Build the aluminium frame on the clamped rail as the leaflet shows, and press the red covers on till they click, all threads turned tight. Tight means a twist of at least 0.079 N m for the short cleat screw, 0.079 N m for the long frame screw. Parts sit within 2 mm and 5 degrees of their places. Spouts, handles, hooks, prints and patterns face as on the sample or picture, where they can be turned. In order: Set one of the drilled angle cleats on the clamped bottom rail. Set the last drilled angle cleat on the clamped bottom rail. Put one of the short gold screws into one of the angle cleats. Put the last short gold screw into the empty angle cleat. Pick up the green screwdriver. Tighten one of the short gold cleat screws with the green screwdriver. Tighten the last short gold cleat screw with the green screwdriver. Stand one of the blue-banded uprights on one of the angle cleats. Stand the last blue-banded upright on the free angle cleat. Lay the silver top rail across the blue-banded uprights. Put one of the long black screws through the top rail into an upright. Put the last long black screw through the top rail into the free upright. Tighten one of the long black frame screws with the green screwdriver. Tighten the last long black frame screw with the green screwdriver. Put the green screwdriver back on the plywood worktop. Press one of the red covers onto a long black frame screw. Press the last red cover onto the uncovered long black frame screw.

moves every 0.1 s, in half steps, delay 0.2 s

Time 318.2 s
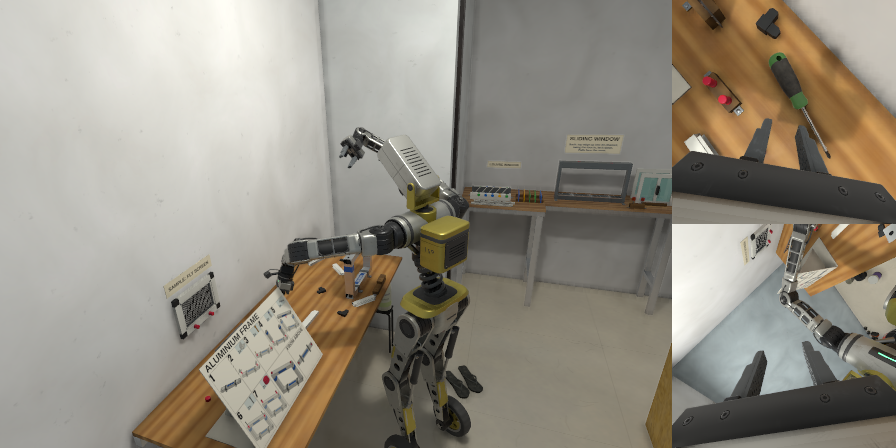C523 R505608680465534413557582509050e584625709 L422752623469593481482514597034e459664575

L521500496502532484500
L521500493502532484500
L519502495502532484500
L521502496502534484500
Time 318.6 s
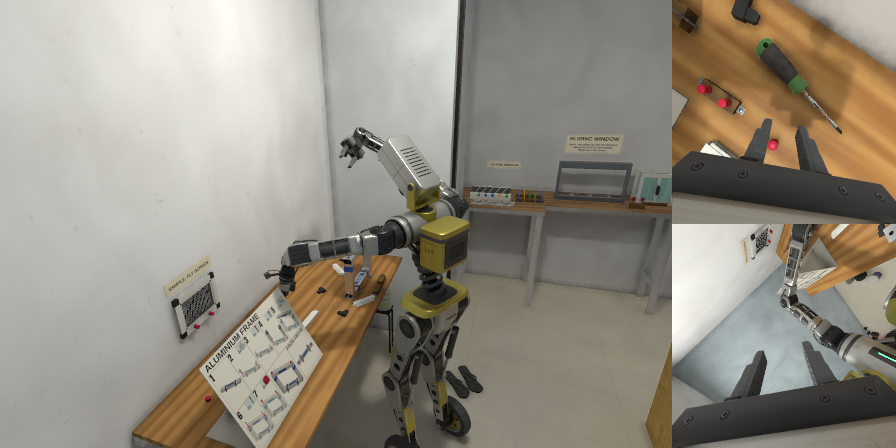C523 R505608680465534413557582509050e584625709 L426752622478597490511512599034e460663569

L522500495502534484500
L522500495502532484500
L521500493502532484500
L522502492502534484500
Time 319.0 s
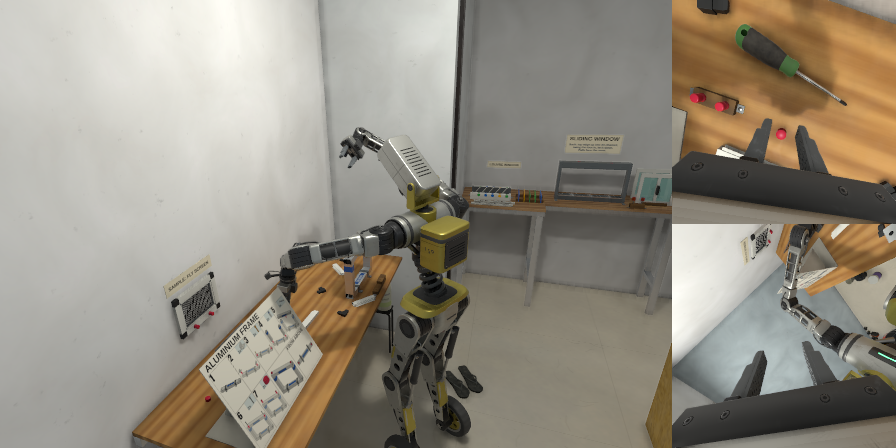C523 R505608680465534413557582509050e584625709 L431752621487599496533508594034e461663564

L522504492502532484500
L519508495501530486500
L514512496501522488500
L507516498
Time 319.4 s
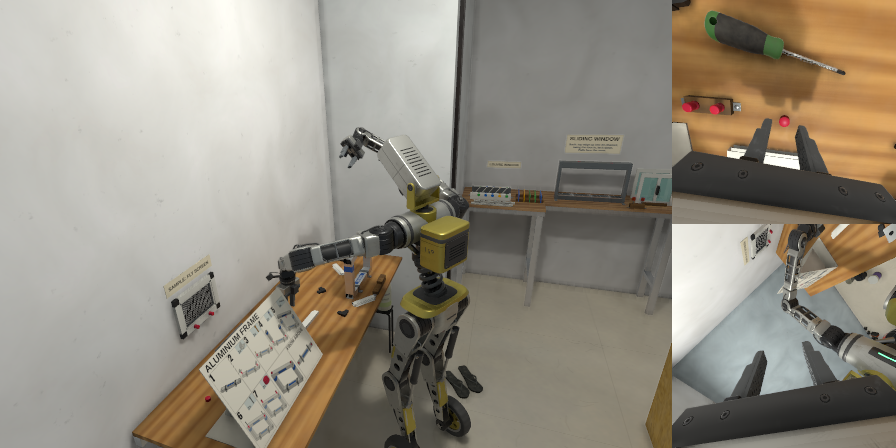C523 R505608680465534413557582509050e584625709 L436754619499600499557501582034e461663562

L503516500501502498500
hold
hold
hold
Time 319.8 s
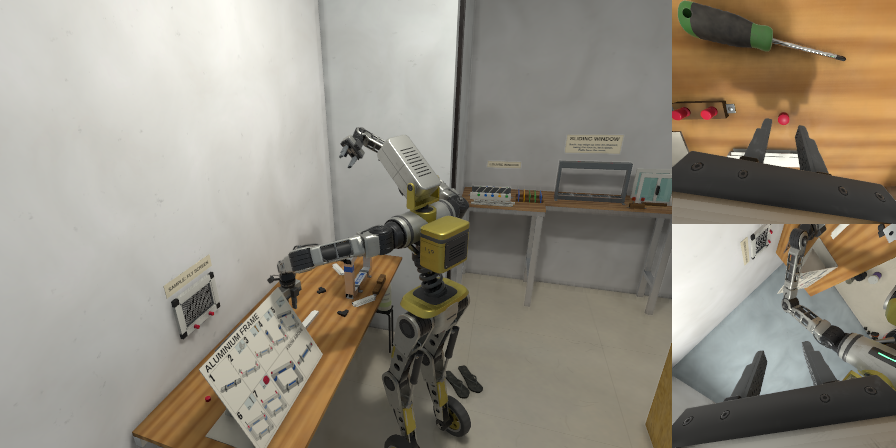C523 R505608680465534413557582509050e584625709 L436756619500600500559500581034e461664562

L500510500
L500520500499500502500
L501530498
L500532497
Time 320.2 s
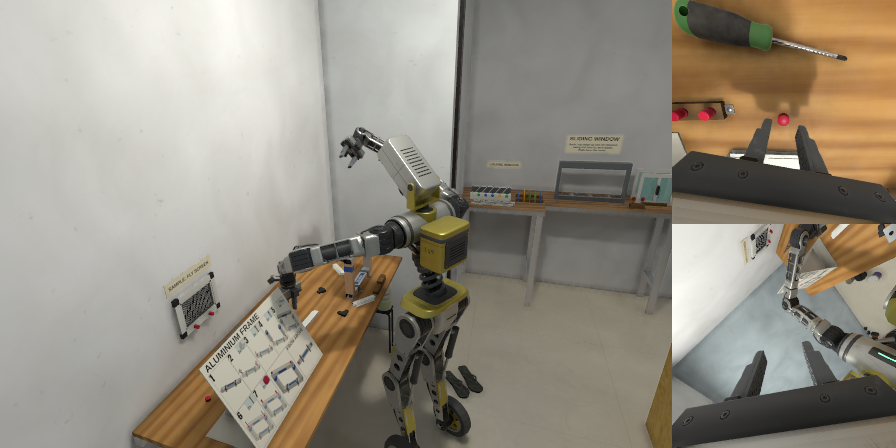C523 R505608680465534413557582509050e584625709 L436758619500600500559500581034e461665563

L500530497e496504515
L500522500
L499512502
hold
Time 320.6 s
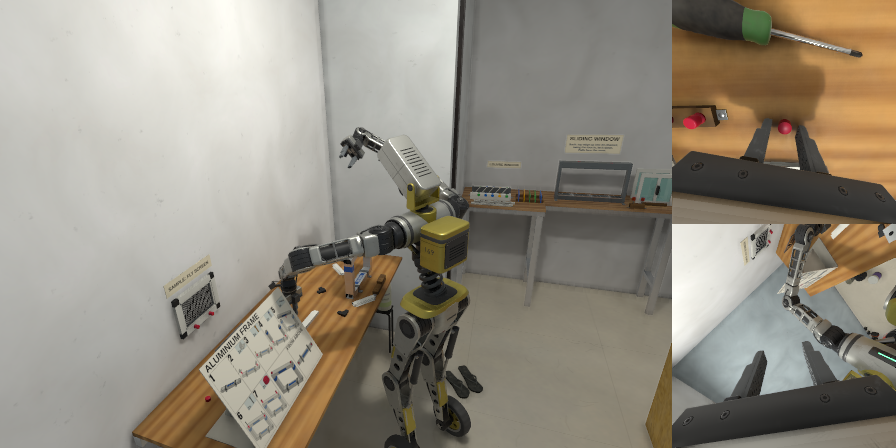C523 R505608680465534413557582509050e583625708 L436765619500600500559500581034e460666566

L500500500
L500498500500500500466
hold
L500500500
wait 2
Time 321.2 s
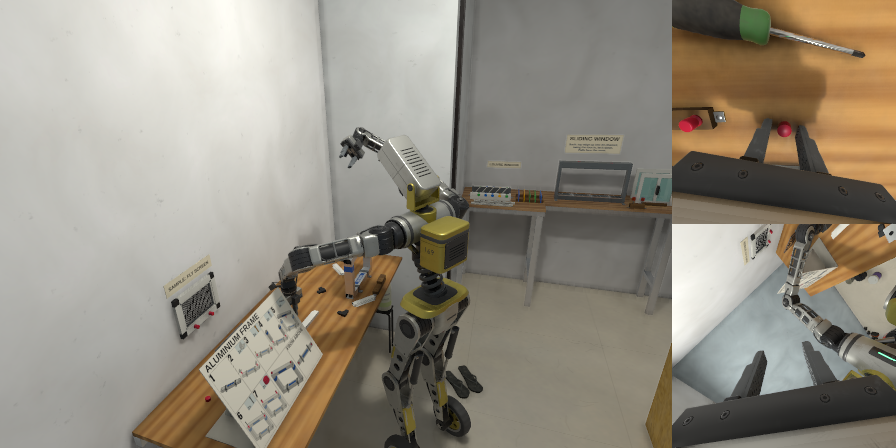C523 R505608680465534413557582509050e583625708 L436765619500600500559500581034e460666567

hold
hold
L500496500
L500488500
L499478502
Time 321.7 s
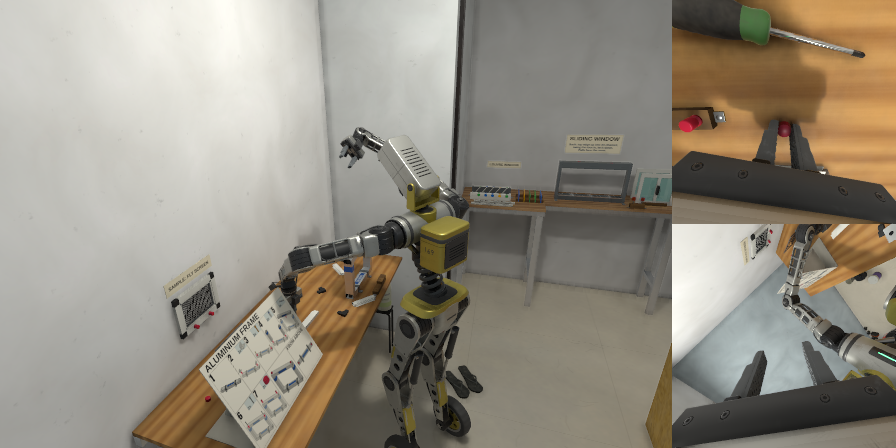C523 R505608680465534413557582509050e583625708 L436765619500600500559500581017e460666566

L500474500
L500476500
L500484500
hold
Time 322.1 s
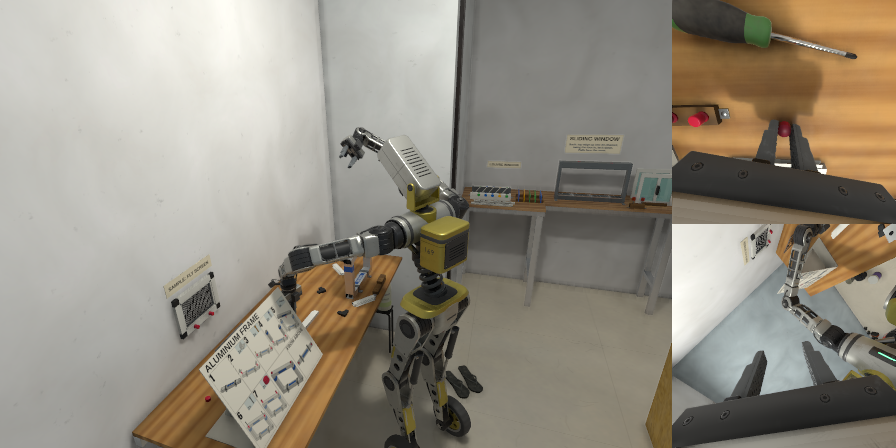C523 R505608680465534413557582509050e583625708 L436760619500600500559500581017e461665564

L500498500
hold
hold
L502490501500502500500
L505476507
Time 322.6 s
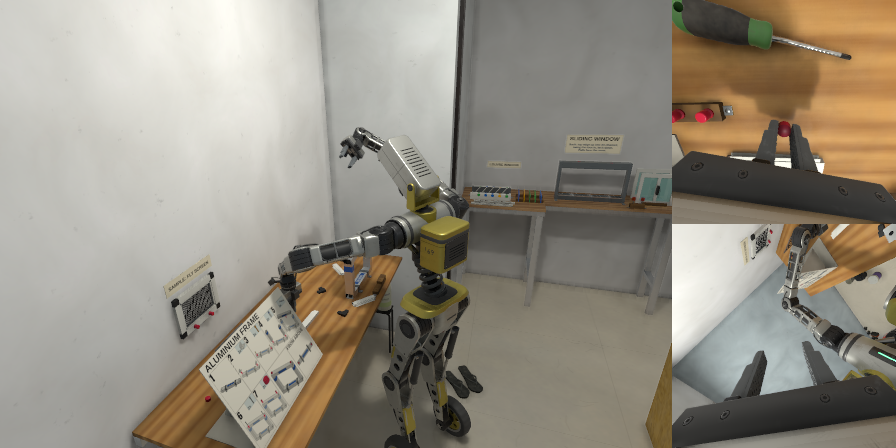C523 R505608680465534413557582509050e583625708 L436759619500600500559500581017e461664564

L515458517500506500500
L528442529500512500500
L536428541502516501500
L543420546502516501500
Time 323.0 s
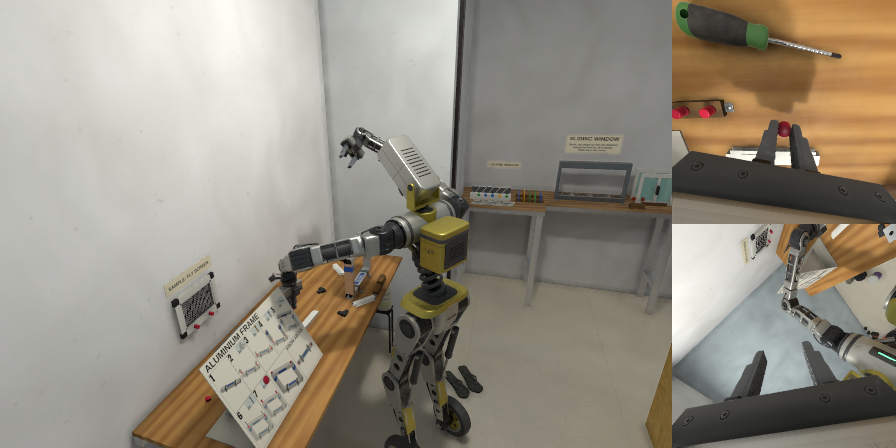C523 R505608680465534413557582509050e583625708 L439752621500600500562500578017e461662562

L544416547500518500500
L546416549500518500500e495474519
L547416550500520500500e493470528
L546418551499520502500
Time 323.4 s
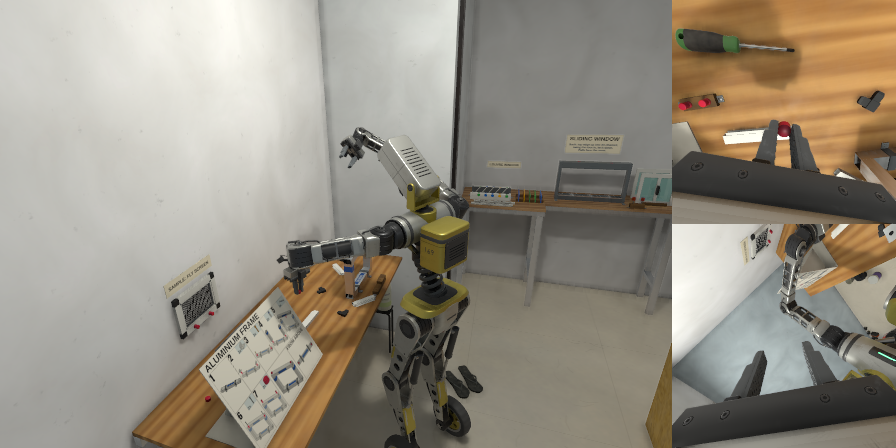C523 R505608680465534413557582509050e584625708 L448734631498600501572501570017e461658564

L549422554500520500500
L552424556502520501500
L555430559502522501500
L557436563500524500500
